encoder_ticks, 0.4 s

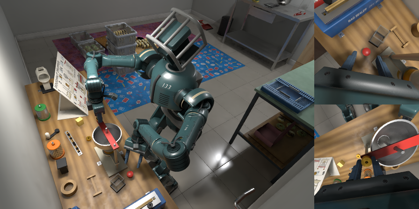R joints 97 22 -82 95 -82 100 -97, 443 -47 1034, 0 0 -100, 15 99 0, 29. L joints 98 35 -119 132 -122 90 140, 377 180 876, 40 31 -86, 61 -79 0, 56. Torso joints 371. Base. Camera 630 653 1790, -45 -58 -68, -83 55 8
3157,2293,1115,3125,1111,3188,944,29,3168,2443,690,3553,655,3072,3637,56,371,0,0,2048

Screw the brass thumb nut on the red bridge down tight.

3172,2296,1096,3130,1123,3171,1548,0,3168,2444,690,3553,655,3072,3638,56,371,0,0,2048
